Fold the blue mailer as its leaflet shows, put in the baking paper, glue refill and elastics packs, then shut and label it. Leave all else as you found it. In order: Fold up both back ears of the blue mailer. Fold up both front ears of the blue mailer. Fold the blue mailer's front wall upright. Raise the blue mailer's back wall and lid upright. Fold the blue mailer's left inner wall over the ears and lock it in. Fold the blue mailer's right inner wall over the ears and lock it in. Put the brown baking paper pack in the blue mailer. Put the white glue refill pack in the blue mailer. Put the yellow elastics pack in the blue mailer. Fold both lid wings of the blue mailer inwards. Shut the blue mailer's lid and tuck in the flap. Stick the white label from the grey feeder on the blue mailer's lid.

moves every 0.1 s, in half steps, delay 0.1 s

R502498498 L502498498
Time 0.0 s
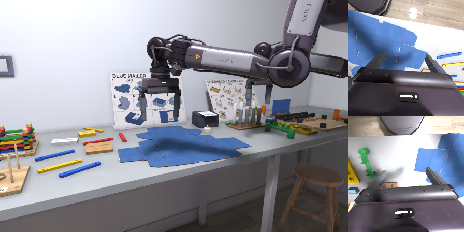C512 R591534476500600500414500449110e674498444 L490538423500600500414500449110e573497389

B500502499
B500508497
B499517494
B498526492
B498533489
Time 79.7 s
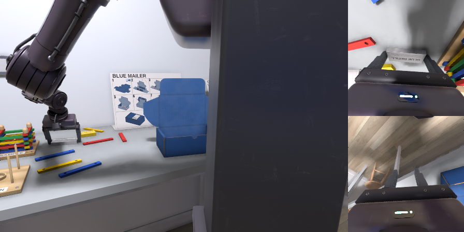C512 R586556418502597526400500505046e651480364 L386574465488590542404500473102e428501366

hold
L500498498500500500496
hold
L500498498500500500496
L502484498
L502458498
L507436495
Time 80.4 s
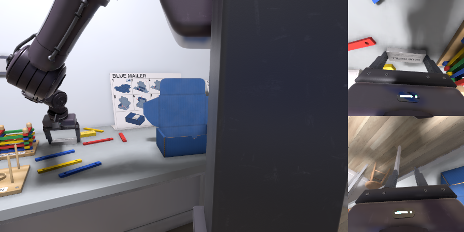C512 R586556418502597526400500505046e651480364 L386572465488590542404500473097e427501366

L518426492
L543434483
L574456473
L593474467
L600484467
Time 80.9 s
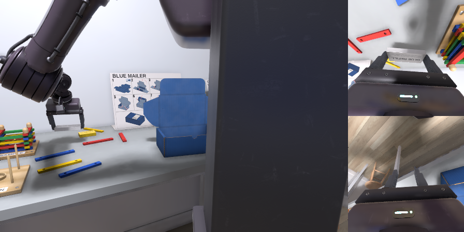C512 R586556418502597526400500505046e651480364 L397556461488590542404500473097e431504358

L600488467
L600488465
L598488464
L598490466
L598488466
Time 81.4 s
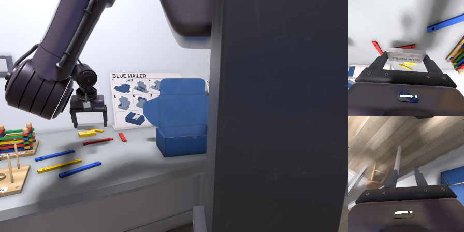C512 R586556418502597526400500505046e651480364 L424553452488590542404500473097e442510347

L598488464
L598488466
L597488468
L598490473
L600492481
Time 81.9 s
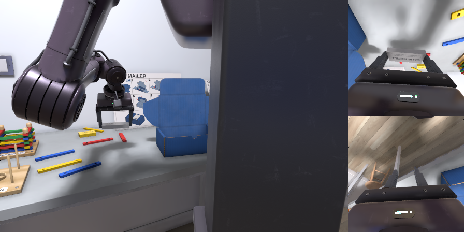C512 R586556418502597526400500505046e651480364 L451550443488590542404500473097e450511338

L600494491
L602496500
L600496510
L600498520
L599500524
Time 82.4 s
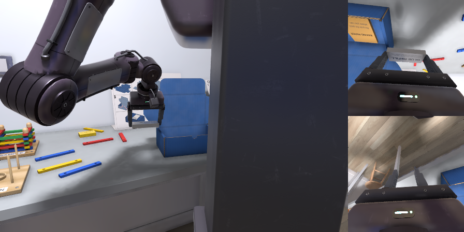C512 R586556418502597526400500505046e651480364 L479548443488590542404499472097e443510348

L601498526
L601498526
L599498526
L589500524
L571498520
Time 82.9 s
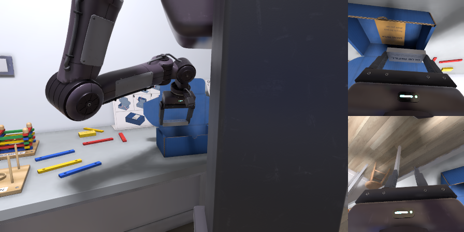C512 R586556418502597526400500505046e651480364 L507549451488590542404499473097e451513371

L544498512
L520498502
hold
hold
hold
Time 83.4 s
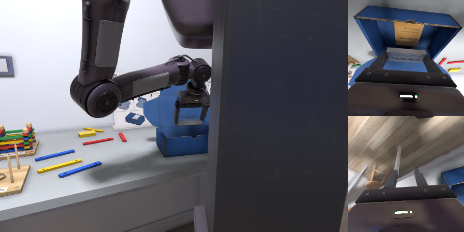C512 R586556418502597526400500505046e651480364 L515548454488590542404500473097e455513375

L498500500502500500500
L498504500
L496524499
L496548499
L496564499
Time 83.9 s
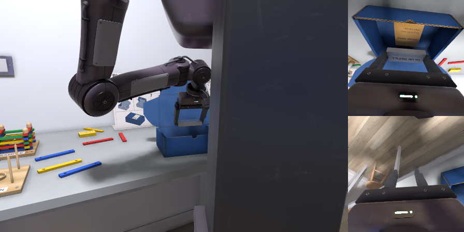C512 R586556418501597526400500505046e651480364 L515552454488590542404500473097e451511378

L496570501
L496560499
L496542499
L498530498
L500522498
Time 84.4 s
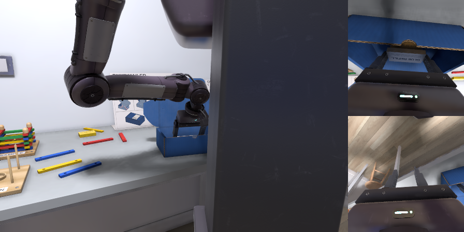C512 R586556418501597526400500505046e651480364 L514568455488590542404500473097e446507384

L498512498
hold
hold
L498500498500500500513
hold
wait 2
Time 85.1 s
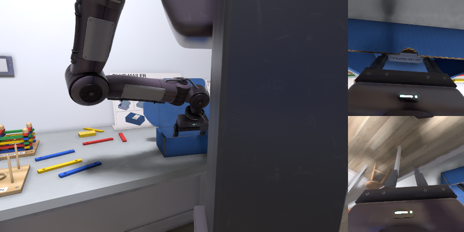C512 R586556418501597526400500505046e651480364 L514570454488590542404500473099e446507384

hold
hold
L498484500
L498458500
L501430496
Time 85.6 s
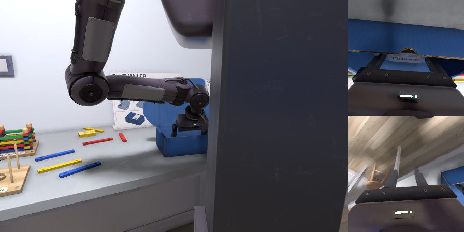C512 R586556418501597526400500505046e651480364 L514568455488590542404500473110e447508382

L501408496
L481410492500498500500
L446432484502496500500e508518446
L419460476504496501500
L402484472503494503500
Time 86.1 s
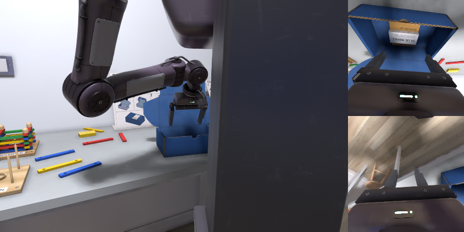C512 R587556418501597526400500505046e651480364 L508547452487589543404500471110e449513368

L396498471502494502500
L398500471504494501500
L400500470504494501500
L398498469503494503500
L398498469503494503500
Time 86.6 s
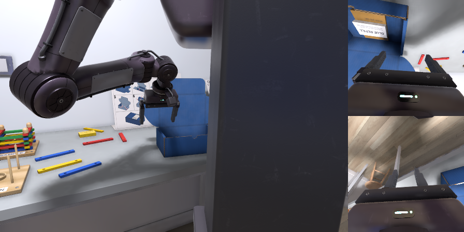C512 R586556418502597526400500505046e651480364 L480547444484588545406500466110e435506348

L398500471503494503500e472464434
L398502479502494502500e479468446
L395502493504492501500e486472460
L399504512504492501500e490484481
L405508532503492503500
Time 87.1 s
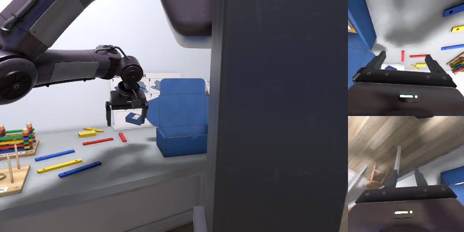C512 R586556418502597526400500505046e651480364 L451547440480586546408500461110e429498334

L413508552503492503500
L421510569503494503500
L430510575503494503500
L432510575504494501500
L432510575504494501500
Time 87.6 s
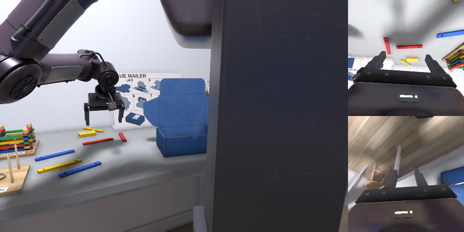C512 R586556418502597526400500505046e651480364 L429550457476585547411500455110e427500347

L432510575503494503500e484494570
L432510575503494503500e486490573
L432510575504494501500e492490572
L432510575504494501500
L432510575
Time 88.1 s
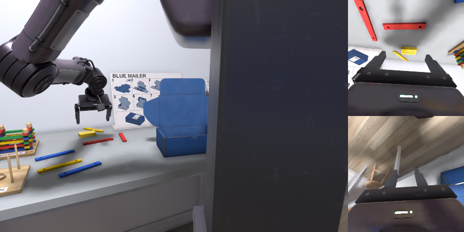C512 R586556418502597526400500505046e651480364 L409554478472583548413500450110e425498366

L440510569503496503500
L453506555503496503500
L470502534502496500500
L489500512
hold
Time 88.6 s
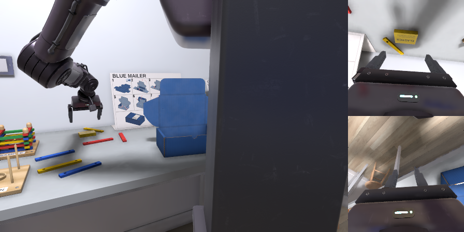C512 R586556418502597526400500505046e651480364 L396556493470582548416500446110e426496380

hold
hold
L504518499500500500476
L509538498
L511546496500502502500
